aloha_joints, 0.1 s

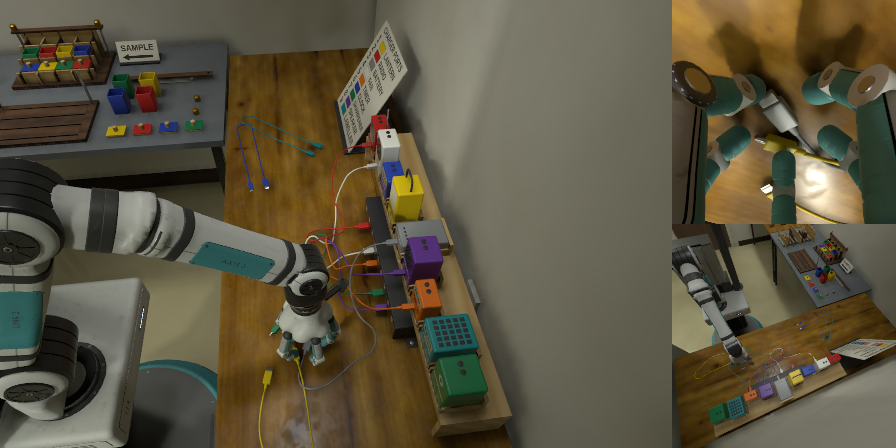R joints -8 16 116 -5 50 119, 507 46 20, -3 -8 -100, -30 -95 8, 49, tips 0 -33 147, 31 -10 147, 20 26 147, -19 26 145, -31 -10 147. Torso joints 471. Base. Camera 511 -348 906, 8 62 -78, 99 -12 1
[-0.140, 0.285, 2.030, -0.091, 0.873, 2.079, 0.31, 0.000, -0.033, 0.147, 0.031, -0.010, 0.147, 0.020, 0.026, 0.147, -0.019, 0.026, 0.145, -0.031, -0.010, 0.147, 0.471, 0.000, 0.000, 0.000]

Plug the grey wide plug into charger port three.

[-0.137, 0.288, 2.046, -0.084, 0.839, 2.074, 0.28, 0.000, -0.027, 0.147, 0.026, -0.008, 0.147, 0.017, 0.022, 0.147, -0.018, 0.025, 0.147, -0.026, -0.008, 0.147, 0.470, 0.000, 0.000, 0.000]
